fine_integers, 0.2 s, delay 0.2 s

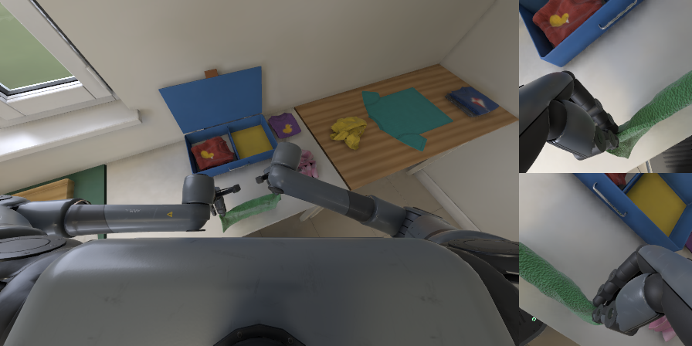R 358 -60 154, -44 -19 -88, 81 34 -48, 0, tips 16 35 124, 24 50 124, 6 51 125, -13 47 121. L 278 135 154, -44 -18 -88, -81 -34 47, 0, tips 17 -36 125, 24 -50 125, 6 -52 125, -13 -48 121. Base. Head 0 63. Camera 113 0 775, 45 0 -89, 0 -100 0
35811,-5988,15381,-15559,-23406,5952,0,1639,3487,12401,2372,4981,12407,560,5130,12478,-1257,4717,12129,27785,13485,15443,22518,-15054,-3808,0,1664,-3591,12451,2373,-5006,12477,560,-5240,12527,-1262,-4768,12086,0,0,0,-17,10989

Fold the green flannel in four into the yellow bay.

35816,-5994,15356,-15562,-23409,5949,0,2101,6834,10847,2270,3356,11605,560,4125,11984,-1301,4708,12131,27795,13518,15414,22532,-15061,-3810,0,2146,-7073,10828,2181,-3104,11611,560,-4233,11940,-1313,-4829,12082,0,0,0,-23,10987
